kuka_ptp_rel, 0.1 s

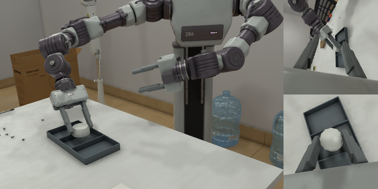R joints 57 66 -53 70 -56 10 -124, 617 -467 50, 57 35 -74, 52 -85 0, 53. L joints 90 -6 -129 58 30 36 -162, 531 -288 171, -23 -94 -25, -2 26 -96, 54. Torso joints 620. Camera 1524 -270 488, -94 0 -34, 1 100 -4

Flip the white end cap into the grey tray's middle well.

R: PTP_REL {A1 -0.30, A2 -0.07, A3 -0.05, A4 -0.20, A5 0.33, A6 0.11, A7 -0.19}
R: GRIP(43.7)
